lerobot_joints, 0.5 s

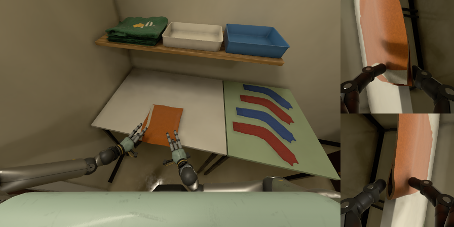R joints 17 31 -97 105 63 -34 24, 422 -18 753, 84 29 -45, 43 15 89, 34, tips 0 -27 145, 23 100 131, 0 25 147, -23 103 129. L joints 30 63 -93 105 24 -2 50, 470 188 753, 67 -58 -46, -34 30 -89, 34, tips 0 27 145, 23 -102 129, 0 -25 147, -23 -102 129. Torso joints 748. Base. Head 0 53. Camera 127 1 1467, 61 0 -80, 0 -100 0
{"right_j1.pos": 17.4, "right_j2.pos": 30.9, "right_j3.pos": -97.3, "right_j4.pos": 105.4, "right_j5.pos": 63.1, "right_j6.pos": -33.9, "right_j7.pos": 23.9, "right_grip.pos": 27, "right_thumb_x.pos": 0.0, "right_thumb_y.pos": -26.6, "right_thumb_z.pos": 144.8, "right_index_x.pos": 23.0, "right_index_y.pos": 100.4, "right_index_z.pos": 131.2, "right_middle_x.pos": 0.0, "right_middle_y.pos": 24.7, "right_middle_z.pos": 146.8, "right_ring_x.pos": -23.0, "right_ring_y.pos": 102.7, "right_ring_z.pos": 129.0, "left_j1.pos": 29.7, "left_j2.pos": 63.4, "left_j3.pos": -93.1, "left_j4.pos": 104.7, "left_j5.pos": 23.8, "left_j6.pos": -2.1, "left_j7.pos": 50.5, "left_grip.pos": 27, "left_thumb_x.pos": 0.0, "left_thumb_y.pos": 27.0, "left_thumb_z.pos": 145.0, "left_index_x.pos": 23.0, "left_index_y.pos": -102.4, "left_index_z.pos": 129.3, "left_middle_x.pos": 0.0, "left_middle_y.pos": -24.6, "left_middle_z.pos": 146.6, "left_ring_x.pos": -23.0, "left_ring_y.pos": -102.5, "left_ring_z.pos": 129.2, "t1.pos": 748.2, "forward.pos": 0.0, "left.pos": 0.0, "turn_left.pos": 0.0, "pan.pos": 0.0, "tilt.pos": 52.6}

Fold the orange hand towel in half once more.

{"right_j1.pos": 17.2, "right_j2.pos": 31.1, "right_j3.pos": -97.3, "right_j4.pos": 106.3, "right_j5.pos": 63.7, "right_j6.pos": -34.0, "right_j7.pos": 22.9, "right_grip.pos": 13, "right_thumb_x.pos": 0.0, "right_thumb_y.pos": -17.6, "right_thumb_z.pos": 144.8, "right_index_x.pos": 23.0, "right_index_y.pos": 103.2, "right_index_z.pos": 128.5, "right_middle_x.pos": 0.0, "right_middle_y.pos": 15.4, "right_middle_z.pos": 146.8, "right_ring_x.pos": -23.0, "right_ring_y.pos": 102.5, "right_ring_z.pos": 129.5, "left_j1.pos": 29.6, "left_j2.pos": 64.2, "left_j3.pos": -93.1, "left_j4.pos": 105.7, "left_j5.pos": 23.8, "left_j6.pos": -2.3, "left_j7.pos": 50.3, "left_grip.pos": 13, "left_thumb_x.pos": 0.0, "left_thumb_y.pos": 18.0, "left_thumb_z.pos": 145.0, "left_index_x.pos": 23.0, "left_index_y.pos": -102.9, "left_index_z.pos": 129.5, "left_middle_x.pos": 0.0, "left_middle_y.pos": -15.3, "left_middle_z.pos": 146.6, "left_ring_x.pos": -23.0, "left_ring_y.pos": -102.9, "left_ring_z.pos": 129.5, "t1.pos": 748.2, "forward.pos": -0.1, "left.pos": 0.0, "turn_left.pos": 0.0, "pan.pos": -0.2, "tilt.pos": 52.6}
